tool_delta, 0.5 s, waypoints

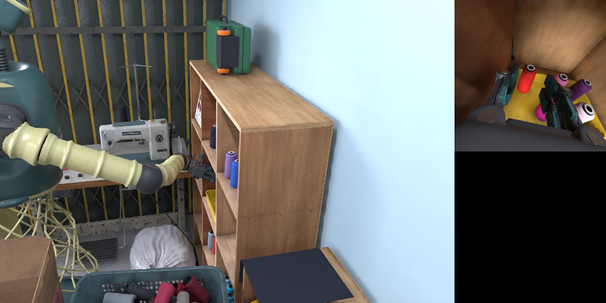R -28 954 1731, 89 45 12, 13 0 -99, 49. Base. Camera 1108, 1 42 91, 100 -2 0

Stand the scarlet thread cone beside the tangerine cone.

R509500517499500500500 B500500500
